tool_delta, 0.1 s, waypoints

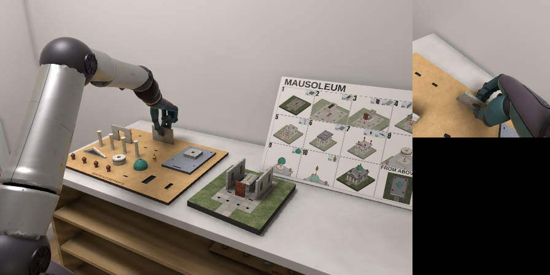R -153 427 1059, 0 100 0, 50 0 86, 11, tips 15 33 124, 24 59 126, 7 59 125, -10 41 66, -21 39 60. Base. Camera 486, 0 40 92, 100 0 0

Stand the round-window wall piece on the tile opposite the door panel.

R500501500500500499489t500504500i500491500m500494500r500500499l500500500 B500500500
